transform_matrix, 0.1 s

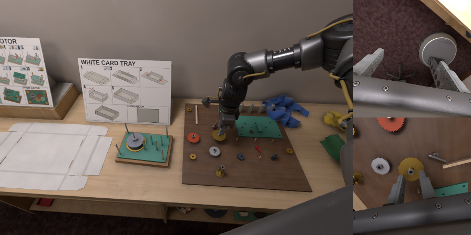R 494 -333 86, 0 0 -100, 92 -39 0, 28. L 295 458 312, 0 0 -100, 0 -100 0, 110. Base. Head -17 48. Camera 125 -23 654, 64 -19 -75, -29 -96 0
right matrix: 0.388 0.921 0.000 0.494 0.921 -0.388 0.001 -0.333 0.001 0.000 -1.000 0.086; gripper: 0.028
left matrix: 1.000 0.000 0.000 0.295 0.000 -1.000 0.000 0.458 0.000 0.000 -1.000 0.312; gripper: 0.110
base: 0.000 0.000 0.000
head: -0.295 0.842

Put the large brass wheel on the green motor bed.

right matrix: 0.389 0.921 0.002 0.494 0.921 -0.389 -0.001 -0.332 -0.001 0.002 -1.000 0.084
left matrix: 1.000 0.000 0.000 0.295 0.000 -1.000 0.000 0.459 0.000 0.000 -1.000 0.312
